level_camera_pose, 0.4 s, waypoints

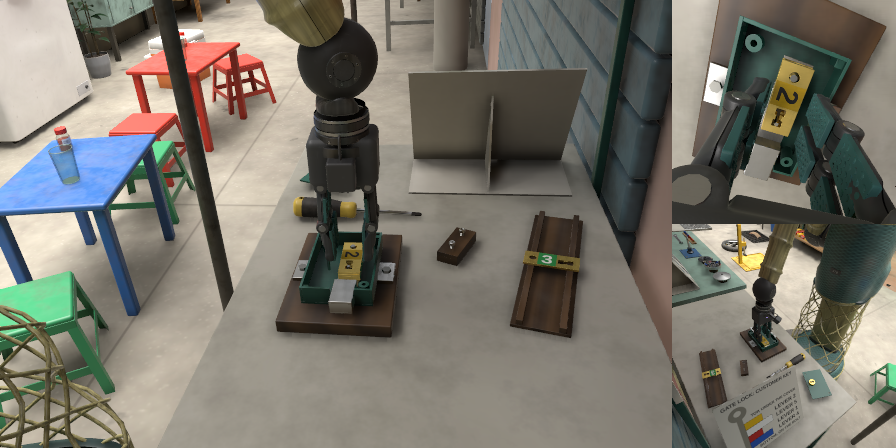R -13 407 633, -1 100 0, 99 1 -10, 34. Camera 1276, -4 52 85, 100 8 0
R497602408499600500599501490034

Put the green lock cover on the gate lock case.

R496596420499600500589501545037
